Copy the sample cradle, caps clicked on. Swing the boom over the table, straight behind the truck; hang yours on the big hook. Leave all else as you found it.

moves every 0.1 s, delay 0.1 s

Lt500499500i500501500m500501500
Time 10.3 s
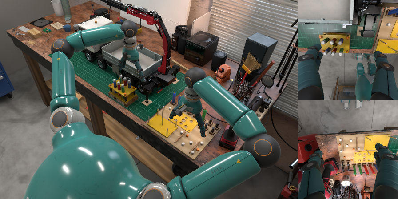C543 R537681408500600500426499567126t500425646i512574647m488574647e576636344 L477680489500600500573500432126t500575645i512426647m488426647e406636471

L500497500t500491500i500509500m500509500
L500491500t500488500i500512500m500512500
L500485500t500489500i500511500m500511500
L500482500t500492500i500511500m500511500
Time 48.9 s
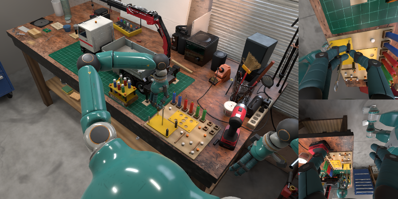C543 R584684370475594523434500425110t500436646i512563647m488563647e630641289 L511705456501599489583506556002t500511645i512489647m488494646e438639447

L500520500
L500518500
L500513500t500498500
Lt500499500i500501500
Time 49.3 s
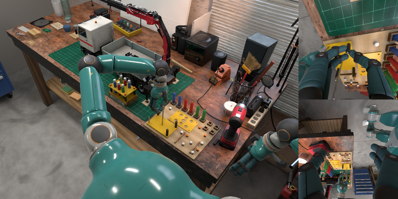C543 R584684370475594523434500425110t500436646i512563647m488563647e630641289 L511713456501599489583506556002t500511645i512489647m488494646e438642448

L500502500t500501500i500499500m500499500
Lt500502500i500498500m500497500
Lt500504500i500497500m500496500
Lt500505500i500496500m500495500
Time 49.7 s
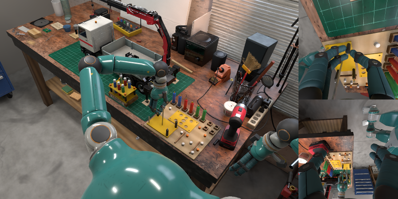C543 R584684370475594523434500425110t500436646i512563647m488563647e630641289 L511713456501599489583505556006t500513645i512487647m488492646e438642448

Lt500503500m500494501
Lt500502500i500499500m500494501
L500498500t500501500
L500491500t500501500e501493498
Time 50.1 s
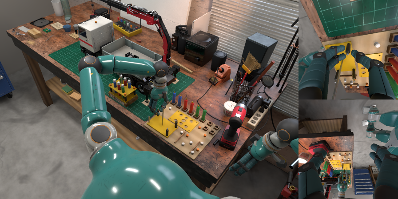C543 R584684370475594523434500425110t500436646i512563647m488563647e630641289 L511713456501599489583506556014t500516645i512484647m488486646e438642448

L501482500
L504471500499498500500m500499500
L508463500498495499500t500504500i500496500m500495500
L518460500497493499500t500513500i500488500m500487500
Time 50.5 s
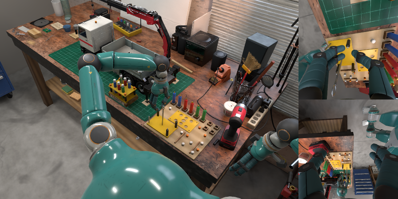C543 R584684370475594523434500425110t500436646i512563647m488563647e630641289 L512701456502599488581506559016t500517645i512484647m488484647e439638447

L528462501496493499500t500504500i500496500m500496500
L538471501496493498500t500509500i500491500m500491500
L546481500497493498500t500508500i500491500m500492500e540493502
L550492499497492498500e544495501
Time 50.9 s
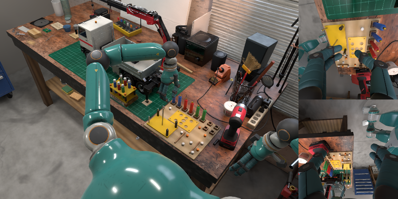C543 R584684370475594523434500425110t500436646i512563647m488563647e630641289 L528689456506598483574507567037t500528646i512474647m488474647e452634448

L551497497498492498500
L550500492498493497500
L548500485497493497500
L545500478497492497500
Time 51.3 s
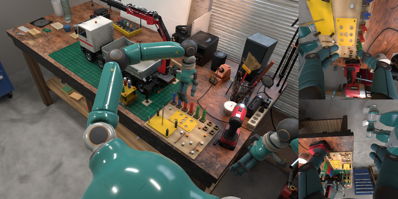C543 R584684370475594523434500425110t500436646i512563647m488563647e630641289 L549688453511597479567508574047t500533646i512468647m488469647e471634447

L541500471498492497500
L536500465498492497500e523495492
L531501460497492497500
L527505458497493497500
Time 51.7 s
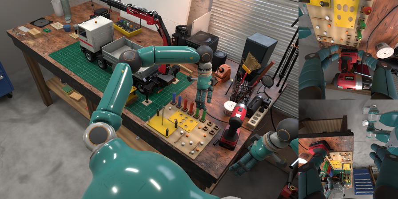C543 R584684370475594523434501425110t500436646i512563647m488563647e630641289 L566688439517596477558509581047t500533646i512468647m488469647e482633444

L524511458498493497500
L521521462498492497500
L518531468497492497500
L512537478497493497500
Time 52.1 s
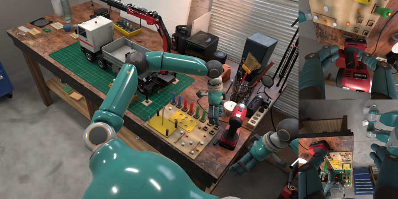C543 R584684370475594523434500425110t500436646i512563647m488563647e630641289 L576696422524594476549510587047t500533646i512468647m488469647e488635443

L507538487498494497500
L503533494
L501528497499498499500e502509502
L501519499
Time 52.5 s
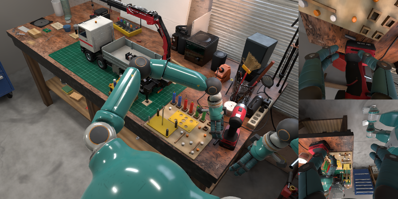C543 R584684370475594523434500425110t500436646i512563647m488563647e630641289 L578711418528593476544510589047t500533646i512468647m488469647e490640444

L500512500
L500506501
L500504501
L500503500
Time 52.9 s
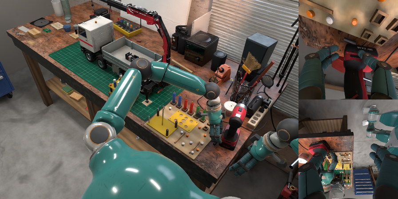C543 R584684370475594523434501425110t500436646i512563647m488563647e630641289 L578714418528593476543510590047t500533646i512468647m488469647e490642444

hold
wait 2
L500501501
L501504501
L501506500
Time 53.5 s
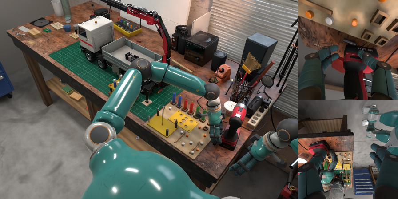C543 R584684370475594523434500425110t500436646i512563647m488563647e630641289 L578715419528593476543510590047t500533646i512468647m488469647e490643444

L501506500
L500506500
L500506500
L500506500
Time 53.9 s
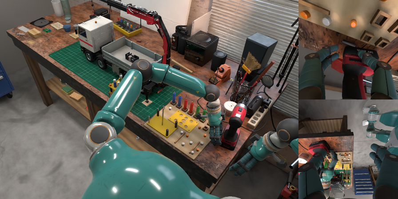C543 R584684370475594523434500425110t500436646i512563647m488563647e630641289 L578718419528593476543510590047t500533646i512468647m488469647e491644444

L500505500
L500505500
L500506499
L500506500
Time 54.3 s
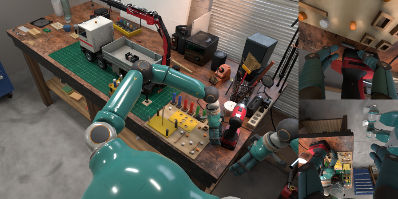C543 R584684370475594523434500425110t500436646i512563647m488563647e630641289 L578720419528593476543510590047t500533646i512468647m488469647e491645445

L500506500
L500506500
L500506500
L500500500
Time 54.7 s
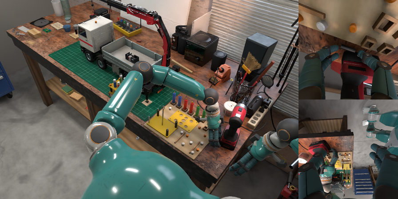C543 R584684370475594523434500425110t500436646i512563647m488563647e630641289 L578722419528593476543510590047t500532645i512468647m488469647e492646445

hold
hold
hold
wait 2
L501500499
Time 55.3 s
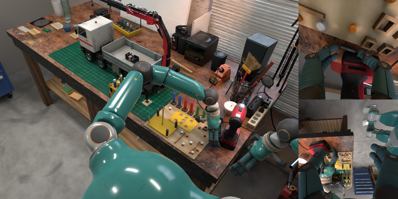C543 R584684370475594523434500425110t500436646i512563647m488563647e630641289 L578722418528593476543510590047t500533645i512468647m488469647e492646445

L501501499t500496500i500505500m500504500
L501501499t500495500i500506500m500505500
Lm500505500
L501501498500501500500t500495500i500506500m500505500
Lt500495500i500506500m500505500
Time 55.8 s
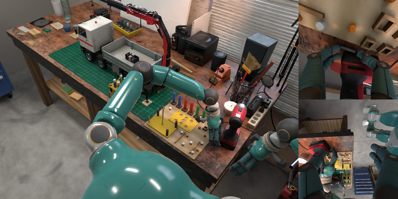C543 R584684370475594523434500425110t500436646i512563647m488563647e630641289 L578722419528593476543510590039t500530646i512474647m488474647e492646445

Lt500495500i500506500m500505500
Lt500494500i500506500m500505500
Lt500499500i500501500m500505500
Lt500496499i500503499m500502499
Lt500494498i500504498m500502499
L501501499t500493498m500502499
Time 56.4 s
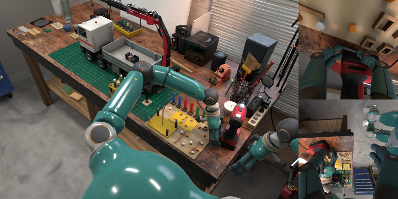C543 R584684370475594523434500425110t500436646i512563647m488563647e630641289 L578722419528593476543510590034t500529646i512479647m488478647e492646445

L501499499
L501496498i500504499m500503499
L501489499
L501480499
L500469499
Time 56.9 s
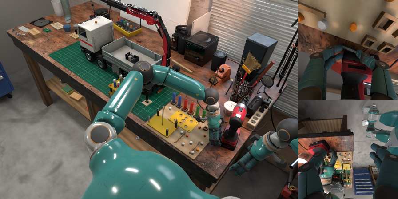C543 R584684370475594523434500425110t500436646i512563647m488563647e630641289 L578719418528593476544510589028t500525645i512481646m488480646e491644444

L499461499t500498500i500502500m500502500
L495455501502500502500i500502500
L494460502502500503500t500502501i500499501m500499501
L496479500t500497501i500503501m500503501
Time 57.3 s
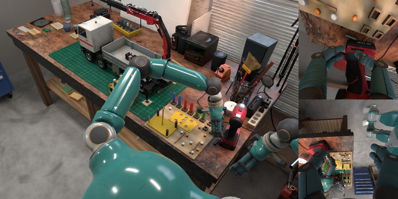C543 R584684370475594523434500425110t500436646i512563647m488563647e630641289 L577702419527594477543509590023t500523645i512483646m488482646e489635443

Li500504501m500504501
Lt500496500i500505500m500505500
Lt500495500i500506500m500506500
L500500500t500495500i500506500m500506500
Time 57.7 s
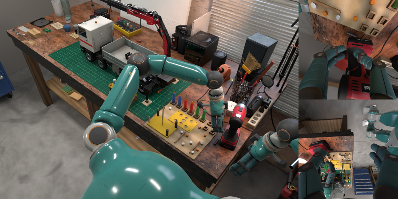C543 R584684370475594523434500425110t500436646i512563647m488563647e630641289 L577700419526594477543510590017t500520645i512486647m488485647e488635442

Lt500495500i500506500m500505500
Lt500495500i500506500m500506500
Lt500495500i500505499m500506499
Lt500495500
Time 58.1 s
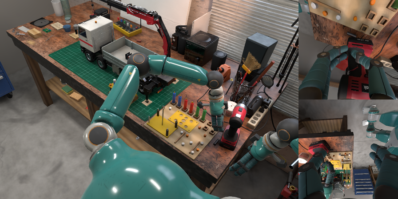C543 R584684370475594523434500425110t500436646i512563647m488563647e630641289 L577699419526594477543510590004t500514645i512493647m488492647e488635442

L499502499503501500500t500502500i500492500m500493500
L496505496510503500500i500491500m500492500
L494508494516504500500
L494510493518504499500
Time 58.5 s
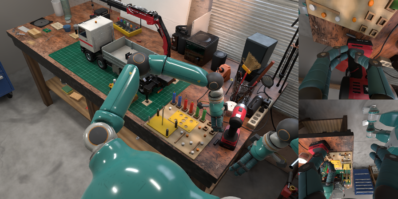C543 R584684370475594523434500425110t500436646i512563647m488563647e630641289 L576701418525596486546501589009t500514645i512488647m488488646e489631440

L495511494518504499500
L496511495518505499500
L497512497518505498500
L499514498519504498500
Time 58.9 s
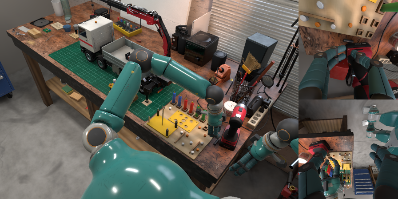C543 R584684370475594523434500425110t500436646i512563647m488563647e630641289 L574706416527596510552477582012t500515645i512486647m488486646e493625435

L501514499518504497500
L503512501518504497500
L505511502516504497500
L506511503512503497500e516499487
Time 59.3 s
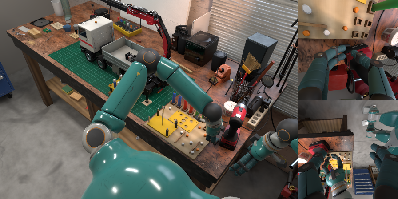C543 R584684370475594523434500425110t500436646i512563647m488563647e630641289 L575711416532589533555454570012t500515645i512486647m488486646e501622428

L505510503507502498500
L503507503503501499500
L501505502
hold
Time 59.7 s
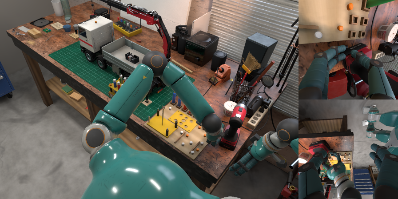C543 R584684370475594523434500425110t500436646i512563647m488563647e630641289 L577715417535585540556447564012t500515645i512486647m488486646e504623427

L500502500
hold
hold
L500501500
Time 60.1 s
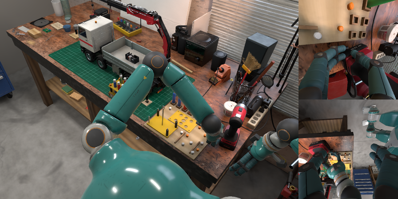C543 R584684370475594523434500425110t500436646i512563647m488563647e630641289 L577716417535585540556447564012t500515645i512486647m488486646e504623427

hold
hold
hold
L501501499
L502502498
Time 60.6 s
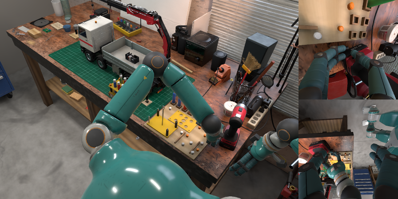C543 R584684370475594523434500425110t500436646i512563647m488563647e630641289 L577716417535585540556447564012t500515645i512486647m488486646e504624427

L502504498
L501505498
L500506499
L500505500
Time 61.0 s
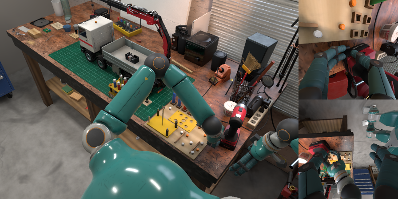C543 R584684370475594523434500425110t500436646i512563647m488563647e630641289 L577718416535585540556447564012t500515645i512486647m488486646e506625426

L500505500
L500505500
L500506500
L500506500
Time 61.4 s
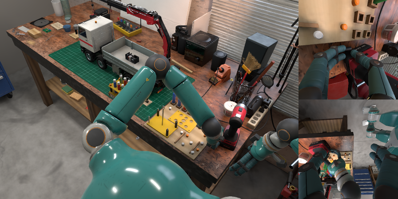C543 R584684370475594523434500425110t500436646i512563647m488563647e630641289 L577720416535585540556447564012t500515645i512486647m488486646e507627427

L500506500
L500506500
L500499500
Lm500497501
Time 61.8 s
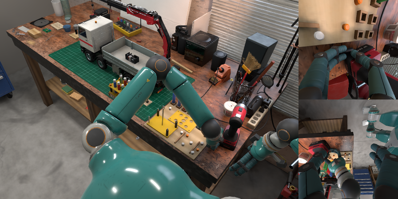C543 R584684370475594523434501425110t500436646i512563647m488563647e630641289 L577721416535585540556447564010t500515645i512488646m488488646e507627427

Li500497501m500497501
Li500499500
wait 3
L500501500
Li500499501m500499501
L497501497
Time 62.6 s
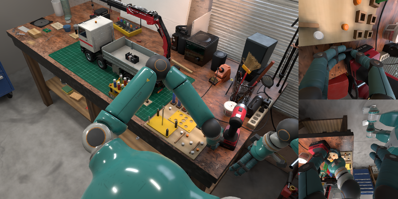C543 R584684370475594523434500425110t500436646i512563647m488563647e630641289 L577721416535585540556447564012t500515645i512486646m488486646e507627427

L494501493i500499501
L492501491
L492501491
L492501490i500498501
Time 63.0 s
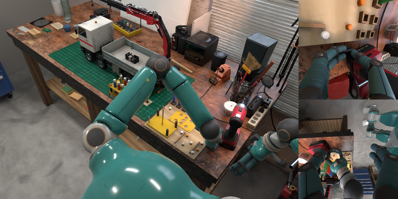C543 R584684370475594523434500425110t500436646i512563647m488563647e630641289 L575721413535585540555447564011t500515645i512487646m488487646e507627427

L493501489i500497501m500497501
L493501489
L494501489
L495501489i500496501m500497501e505496492
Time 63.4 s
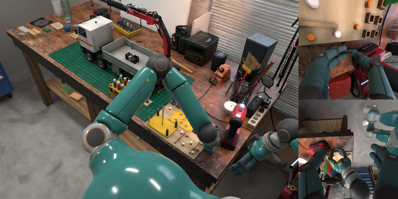C543 R584684370475594523434500425110t500436646i512563647m488563647e630641289 L572721409535585540556447564012t500515645i512487647m488486647e508626425

L495499489501500500500i500499500m500499500e505496492
L494499488i500501499m500501499e504497494
L495500488e504499495
L496500489i500501500e504498495
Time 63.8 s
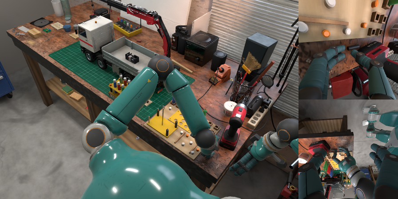C543 R584684370475594523434500425110t500436646i512563647m488563647e630641289 L569721404535585540556447564013t500515645i512485647m488485647e509625423

L495501489e504499495
L495500489e504498494
L495500489
L496499490
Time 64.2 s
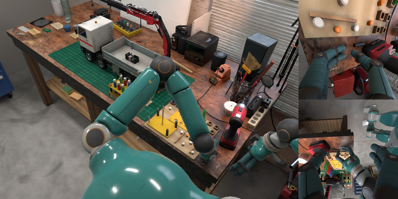C543 R584684370475594523434500425110t500436646i512563647m488563647e630641289 L568721399535585540556447564012t500515645i512486647m488486646e511624420

L497500491
L499497495
L500495499
L500493500
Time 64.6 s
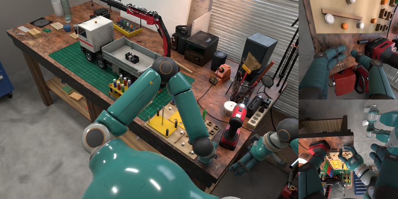C543 R584684370475594523434500425110t500436646i512563647m488563647e630641289 L567720396535585540556447564012t500515645i512486647m488486646e512623419

L500492500
L500493500
L500494500
hold
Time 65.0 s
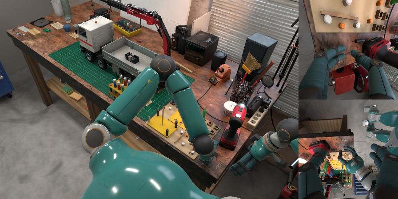C543 R584684370475594523434500425110t500436646i512563647m488563647e630641289 L566717396535585540556447564012t500515645i512486647m488486646e510622419

hold
hold
L504500508
L508500516
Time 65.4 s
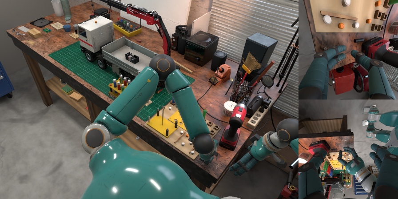C543 R584684370475594523434500425110t500436646i512563647m488563647e630641289 L567717396535585540556447564012t500515645i512486647m488486646e510622420

L511499522e493502509
L513499525e492501509
L514499526e493504510
L513501525e494505510
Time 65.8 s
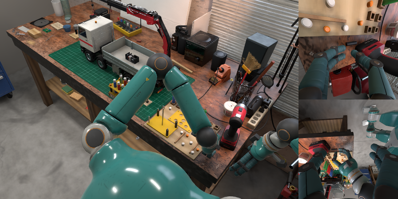C543 R584684370475594523434500425110t500436646i512563647m488563647e630641289 L572716406535585540556447564012t500515645i512486647m488486646e507623424

L511503521e496505508
L508505515e499506505
L504505508
L501504502
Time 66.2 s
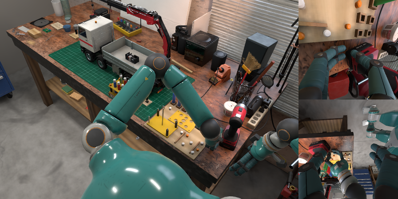C543 R584684370475594523434500425110t500436646i512563647m488563647e630642289 L576718414535585540556447564012t500515645i512486647m488486646e506625426

L500502500
hold
hold
L500502500
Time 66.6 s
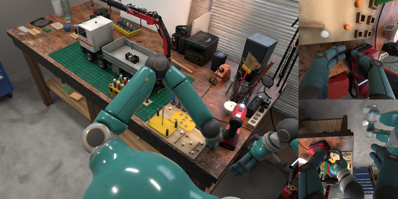C543 R584684370475594523434500425110t500436646i512563647m488563647e630641289 L576719414535585540556447564012t500515645i512486647m488486646e506626426

L500504500
L500505500
L500505500
L500505500
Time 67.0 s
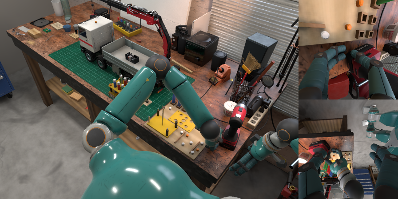C543 R584684370475594523434500425110t500436646i512563647m488563647e630641289 L576721414535585540556447564012t500515645i512486647m488486646e507627427

L500505500
L500500500
Lm500498501
hold
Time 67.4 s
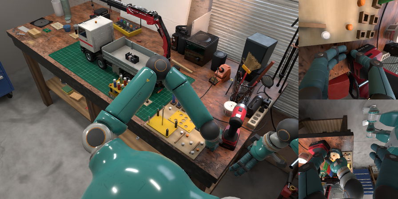C543 R584684370475594523434500425110t500436646i512563647m488563647e630641289 L576721414535585540556447564011t500515645i512487646m488487646e507627427

hold
Lm500499501
L500500500i500499500
hold
L500500500499500500500
L499501499i500499500
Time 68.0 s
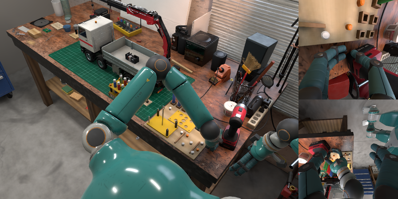C543 R584684370475594523434500425110t500436646i512563647m488563647e630641289 L576721414535585540556447564012t500515645i512486646m488486647e507627427

L497501497
L495501494m500498500
L493500493i500498501
L493500492
